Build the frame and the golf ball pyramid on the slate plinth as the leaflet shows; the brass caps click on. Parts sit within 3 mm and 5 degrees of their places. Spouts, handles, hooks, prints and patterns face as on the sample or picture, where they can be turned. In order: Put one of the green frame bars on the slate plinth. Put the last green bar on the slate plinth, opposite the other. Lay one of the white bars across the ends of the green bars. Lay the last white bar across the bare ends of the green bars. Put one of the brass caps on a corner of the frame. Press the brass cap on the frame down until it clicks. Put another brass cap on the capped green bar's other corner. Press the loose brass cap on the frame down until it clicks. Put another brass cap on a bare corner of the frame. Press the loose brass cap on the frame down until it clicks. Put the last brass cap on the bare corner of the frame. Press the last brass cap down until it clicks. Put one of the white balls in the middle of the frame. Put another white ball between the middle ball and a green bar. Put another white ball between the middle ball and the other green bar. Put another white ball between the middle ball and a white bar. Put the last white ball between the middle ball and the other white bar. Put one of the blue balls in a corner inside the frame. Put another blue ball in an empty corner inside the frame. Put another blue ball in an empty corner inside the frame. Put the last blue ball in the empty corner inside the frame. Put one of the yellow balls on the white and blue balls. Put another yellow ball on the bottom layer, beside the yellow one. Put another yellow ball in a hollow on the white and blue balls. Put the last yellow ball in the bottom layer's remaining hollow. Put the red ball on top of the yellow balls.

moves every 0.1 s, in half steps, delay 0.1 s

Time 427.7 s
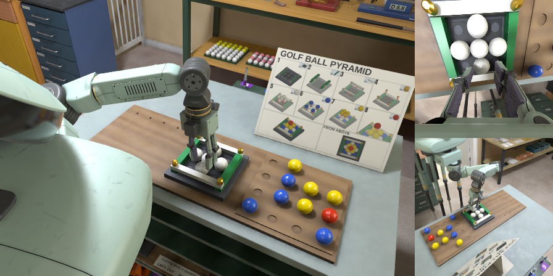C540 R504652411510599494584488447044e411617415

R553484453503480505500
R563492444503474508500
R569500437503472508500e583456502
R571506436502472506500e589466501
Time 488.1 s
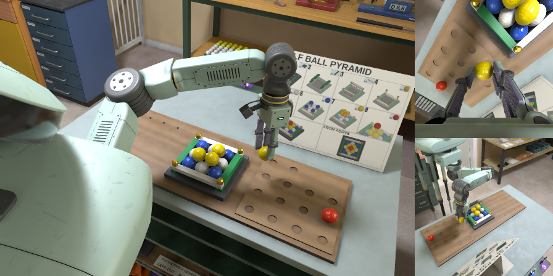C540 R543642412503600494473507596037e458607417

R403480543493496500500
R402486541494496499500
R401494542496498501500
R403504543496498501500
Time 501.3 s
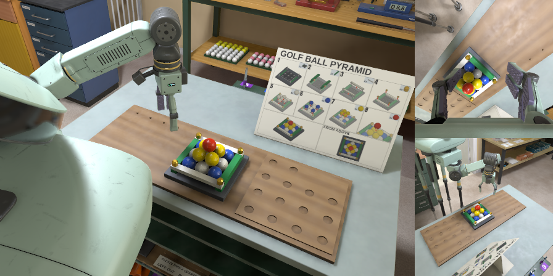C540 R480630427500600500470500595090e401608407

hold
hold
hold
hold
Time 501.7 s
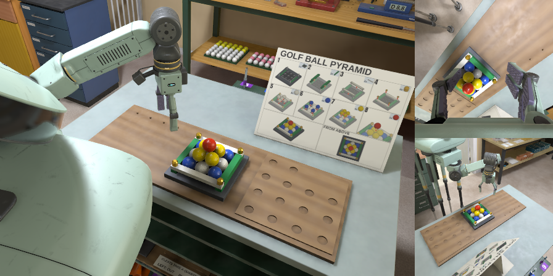C540 R480630427500600500470500595090e401608407

done
